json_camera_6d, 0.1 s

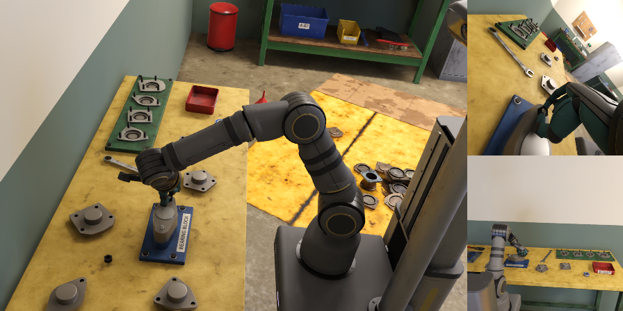R -157 109 1146, -10 79 61, 34 -55 77, 6, tips 15 26 91, 15 51 92, 6 37 53. Base. Camera 836, 11 -81 -58
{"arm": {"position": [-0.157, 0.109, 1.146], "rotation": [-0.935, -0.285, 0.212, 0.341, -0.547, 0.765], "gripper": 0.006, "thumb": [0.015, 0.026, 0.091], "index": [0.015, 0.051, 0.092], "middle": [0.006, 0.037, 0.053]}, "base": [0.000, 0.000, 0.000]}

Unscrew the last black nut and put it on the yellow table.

{"arm": {"position": [-0.157, 0.109, 1.146], "rotation": [-0.979, 0.018, -0.205, -0.172, -0.622, 0.764], "gripper": 0.000, "thumb": [0.017, 0.046, 0.079], "index": [0.019, 0.031, 0.078], "middle": [0.006, 0.037, 0.053]}, "base": [0.000, 0.000, 0.000]}
